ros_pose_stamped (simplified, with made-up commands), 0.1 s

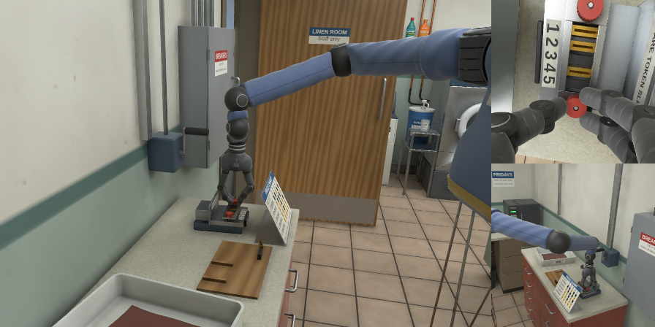R 680 -611 85, 1 0 -100, 100 -8 0, 13, tips 0 -18 176, 15 16 177, -15 19 178. Camera 676 745 650, -2 -95 -30, -100 1 3
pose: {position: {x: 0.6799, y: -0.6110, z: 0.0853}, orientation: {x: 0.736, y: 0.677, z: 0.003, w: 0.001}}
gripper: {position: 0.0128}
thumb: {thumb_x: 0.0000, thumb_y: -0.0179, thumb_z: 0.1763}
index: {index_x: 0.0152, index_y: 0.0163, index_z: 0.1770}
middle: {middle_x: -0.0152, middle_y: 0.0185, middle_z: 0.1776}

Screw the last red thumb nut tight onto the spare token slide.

pose: {position: {x: 0.6811, y: -0.6104, z: 0.0853}, orientation: {x: 0.860, y: 0.510, z: 0.002, w: 0.001}}
gripper: {position: 0.0003}
thumb: {thumb_x: 0.0000, thumb_y: -0.0063, thumb_z: 0.1716}
index: {index_x: 0.0152, index_y: 0.0108, index_z: 0.1745}
middle: {middle_x: -0.0152, middle_y: 0.0106, middle_z: 0.1749}
